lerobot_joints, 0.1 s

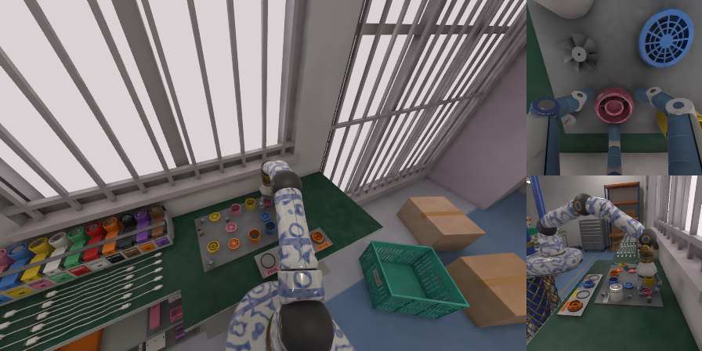R joints 23 67 9 57 -9 57 -74, 640 -197 776, 0 0 -100, 50 87 0, 65, tips 0 -40 147, 35 20 147, -35 21 147. Torso joints 514. Base. Camera 18 115 1549, 70 -32 -63, -42 -91 0
{"j1.pos": 22.7, "j2.pos": 66.8, "j3.pos": 8.5, "j4.pos": 56.8, "j5.pos": -9.2, "j6.pos": 57.2, "j7.pos": -74.2, "grip.pos": 46, "thumb_x.pos": 0.0, "thumb_y.pos": -40.3, "thumb_z.pos": 146.6, "index_x.pos": 34.8, "index_y.pos": 20.2, "index_z.pos": 146.9, "middle_x.pos": -34.9, "middle_y.pos": 20.5, "middle_z.pos": 146.7, "t1.pos": 513.9, "forward.pos": 0.0, "left.pos": 0.0, "turn_left.pos": 0.0}

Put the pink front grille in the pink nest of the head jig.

{"j1.pos": 22.7, "j2.pos": 66.9, "j3.pos": 8.5, "j4.pos": 56.8, "j5.pos": -9.2, "j6.pos": 57.1, "j7.pos": -74.2, "grip.pos": 43, "thumb_x.pos": 0.0, "thumb_y.pos": -37.3, "thumb_z.pos": 146.6, "index_x.pos": 31.8, "index_y.pos": 18.2, "index_z.pos": 146.9, "middle_x.pos": -32.9, "middle_y.pos": 18.5, "middle_z.pos": 146.7, "t1.pos": 513.9, "forward.pos": 0.1, "left.pos": 0.0, "turn_left.pos": 0.0}
